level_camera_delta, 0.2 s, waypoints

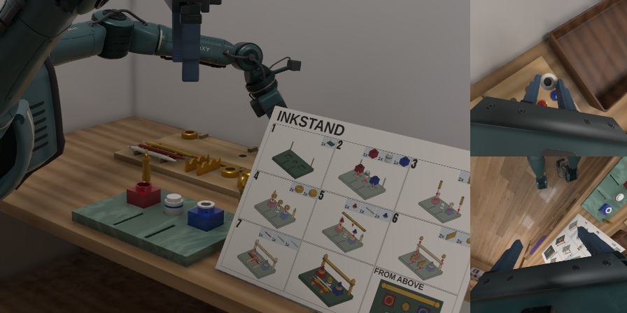R -60 212 1020, 0 100 0, -17 0 98, 110. L 143 509 1689, 53 85 4, 6 0 -100, 31. Base. Camera 613, 1 32 95, 100 -3 0

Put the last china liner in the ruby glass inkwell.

R500500500 L420480440499539501470 B500500500
